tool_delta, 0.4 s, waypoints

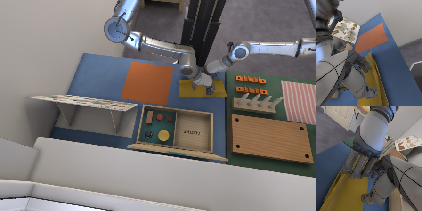R 242 869 502, -1 100 0, 99 1 -15, 56, tips 13 15 134, 25 86 136, 6 87 135, -12 87 131. L 285 868 578, 0 100 -1, 98 0 21, 56, tips 13 -15 134, 25 -87 135, 7 -87 135, -11 -87 131. Base. Camera 926, 0 91 42, 100 -1 0

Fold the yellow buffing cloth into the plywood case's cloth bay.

R504521530500501480500t500500500i500500500m500500500r500499500 L505479530500500521501t500501500i500499500m500500500 B500500500
